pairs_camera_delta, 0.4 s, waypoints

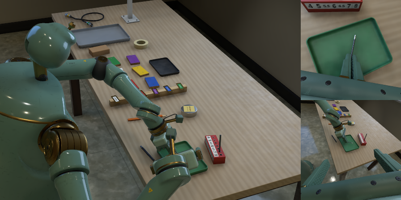R 78 164 1293, 13 -4 99, 94 -33 -13, 110. L 93 208 1706, 48 79 38, -18 51 -84, 3. Camera 1107, 1 -85 -53

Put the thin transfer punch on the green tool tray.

R: position x=+0 y=+0 z=+0 | L: position x=+0 y=+2 z=+1 rotation rx=-0.2 ry=-0.2 rz=-0.1 grip=-3
